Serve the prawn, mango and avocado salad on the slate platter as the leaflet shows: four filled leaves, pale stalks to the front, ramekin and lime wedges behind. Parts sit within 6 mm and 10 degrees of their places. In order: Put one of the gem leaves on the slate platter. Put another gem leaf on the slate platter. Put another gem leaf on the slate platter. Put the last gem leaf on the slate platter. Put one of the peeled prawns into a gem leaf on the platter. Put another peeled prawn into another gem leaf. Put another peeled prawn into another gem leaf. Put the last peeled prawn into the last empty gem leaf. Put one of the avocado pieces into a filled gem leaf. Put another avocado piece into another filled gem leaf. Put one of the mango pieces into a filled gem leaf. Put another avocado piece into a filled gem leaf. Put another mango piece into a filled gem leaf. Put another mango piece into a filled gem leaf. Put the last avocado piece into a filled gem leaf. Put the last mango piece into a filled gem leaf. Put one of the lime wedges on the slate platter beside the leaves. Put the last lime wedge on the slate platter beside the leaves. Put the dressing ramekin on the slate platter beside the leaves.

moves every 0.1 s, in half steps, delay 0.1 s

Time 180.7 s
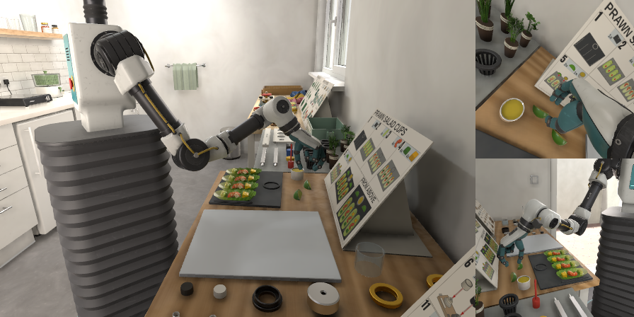C519 R556593490500600500599500484032t515523625i524570625m506570625r490540566l479539560e462572466

hold
R496518502
R495538504
R495546504
R496540502
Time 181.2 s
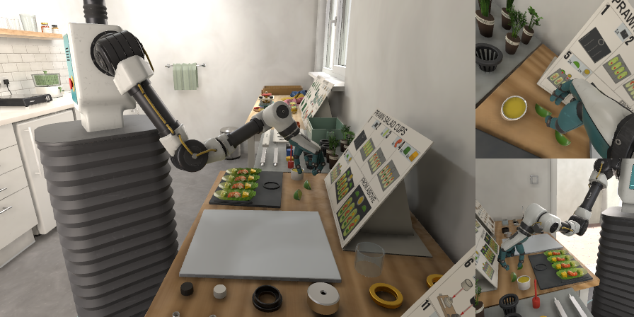C519 R556600490500600500599500484032t515523625i524570625m506570625r490540566l479539560e460573466

R497538501
R498534499
R498524499
R497516501
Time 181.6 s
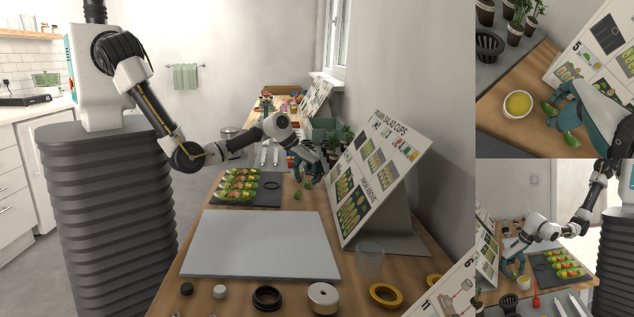C519 R556607490500600500599500484032t515523625i524570625m506570625r490540566l479539560e458574466

hold
R497500501
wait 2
Rt500506500i500496500m500495500
hold
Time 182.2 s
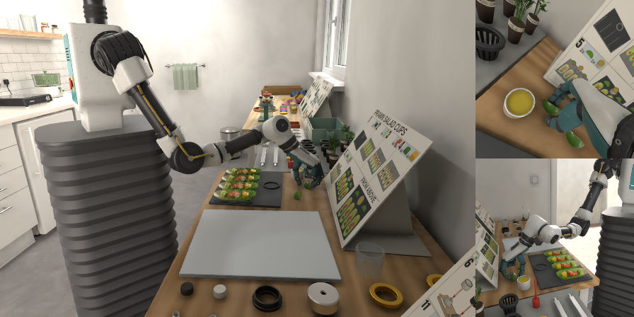C519 R556608490500600500599500484031t515524625i524570625m506569625r490540566l479539560e457574466

Ri500495500m500495500
Rt500505500i500495500m500495500
Rt500505500i500495500m500495500
Rt500505500i500495500m500495500
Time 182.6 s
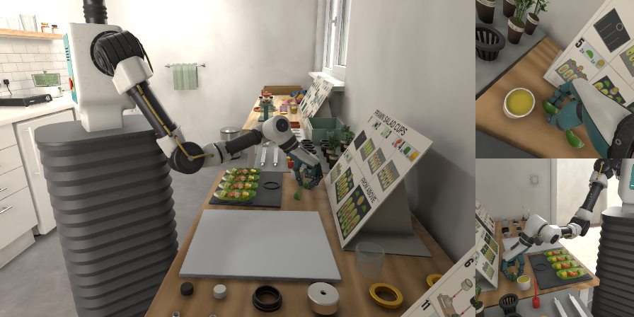C519 R556608490500600500599500484019t515530625i524563625m506563625r490540566l479539560e458574466

Ri500495500m500495500
Rt500504499i500499500m500499500
Rt500507498i499499499m500498499r500500498l500500498
Rr500500497
Rt500506498l501500497
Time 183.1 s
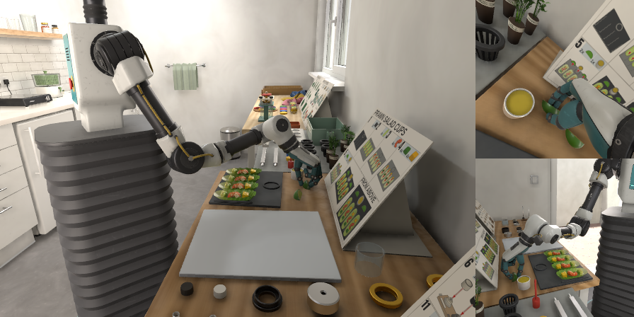C519 R556608490500600500599500484016t515531625i524562625m507562626r490540565l479539559e458574466

Rr500500497
Rl501501498
hold
Rr500501498l500501499
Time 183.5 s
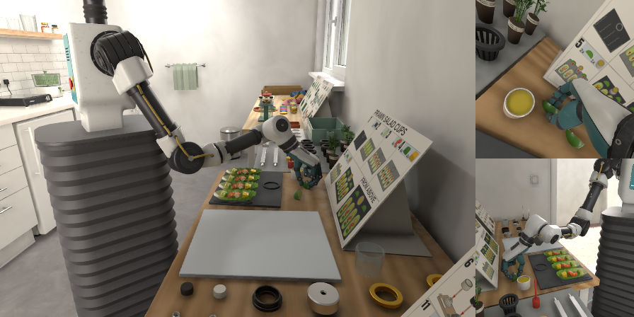C519 R556608490500600500599500484016t515531624i523562625m507562626r490540562l479540556e457574466

R497498501500494500500
R497498501500472500500
R497498501500446500500
R497498501500428500500
R497496501502422501500
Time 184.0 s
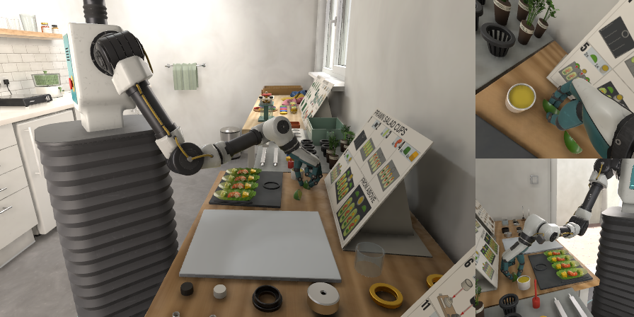C519 R556608490500600500600500509016t516531624i523563625m507562626r490541561l479540555e458574459

R498496499502420501500
R499496502501420498500
R499498502501418498500
R497498501502418501500
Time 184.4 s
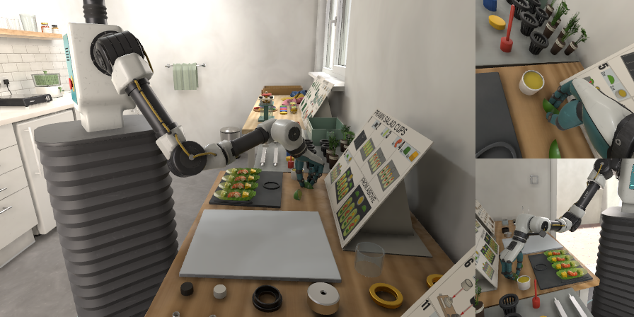C519 R556608490500600499580500560016t516531624i523563625m507561625r490541561l479540555e464569448

R498498499502418501500
R498498499500420500500
R498496499500420500500t499504499m499498499l500500499
R497498501499420502500
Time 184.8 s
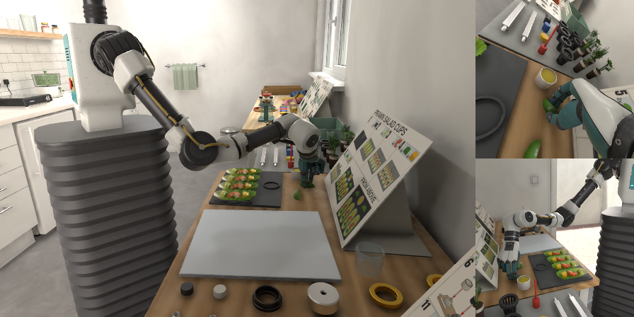C519 R556608490500600500535500594016t516531624i523563625m507561625r490541561l479540555e474561449

R499498502500422500500
R499498502500430500500
R497496501500456500500
R496496500500482500500
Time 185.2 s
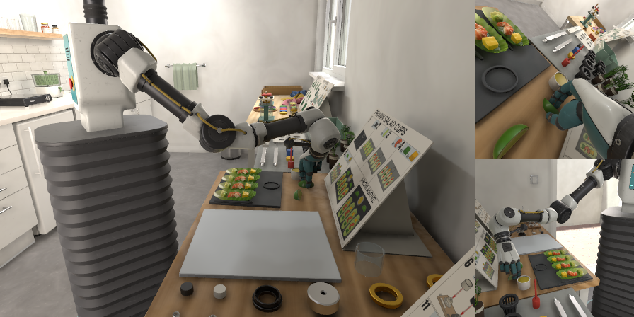C519 R556608490500600500484500599016t516531624i523563625m506561625r490541560l478540555e486551459

hold
hold
hold
Rt499502500i500499500m500499500
